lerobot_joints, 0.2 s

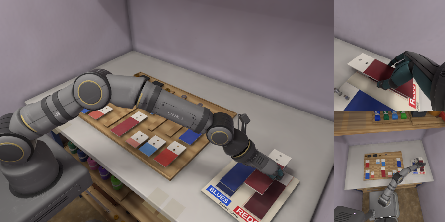R joints 37 56 -27 62 21 22 45, 476 -526 83, 46 -5 -88, -10 -100 0, 34, tips 13 7 105, 13 68 105, 5 38 53. Torso joints 515. Base. Camera -22 -612 651, 58 53 -62, 65 -76 -4
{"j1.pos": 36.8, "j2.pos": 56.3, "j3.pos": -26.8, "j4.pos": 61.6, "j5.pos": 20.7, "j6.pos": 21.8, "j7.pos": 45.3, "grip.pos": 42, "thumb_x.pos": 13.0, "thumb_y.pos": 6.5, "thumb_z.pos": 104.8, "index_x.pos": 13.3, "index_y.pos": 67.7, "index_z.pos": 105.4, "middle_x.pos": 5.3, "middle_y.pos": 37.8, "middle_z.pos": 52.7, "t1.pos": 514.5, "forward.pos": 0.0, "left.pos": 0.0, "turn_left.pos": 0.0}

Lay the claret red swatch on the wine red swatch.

{"j1.pos": 40.7, "j2.pos": 61.2, "j3.pos": -25.7, "j4.pos": 53.8, "j5.pos": 21.3, "j6.pos": 23.8, "j7.pos": 44.6, "grip.pos": 22, "thumb_x.pos": 13.9, "thumb_y.pos": 23.2, "thumb_z.pos": 103.7, "index_x.pos": 14.4, "index_y.pos": 51.9, "index_z.pos": 103.2, "middle_x.pos": 5.2, "middle_y.pos": 37.9, "middle_z.pos": 52.6, "t1.pos": 514.6, "forward.pos": 0.0, "left.pos": 0.1, "turn_left.pos": 0.0}
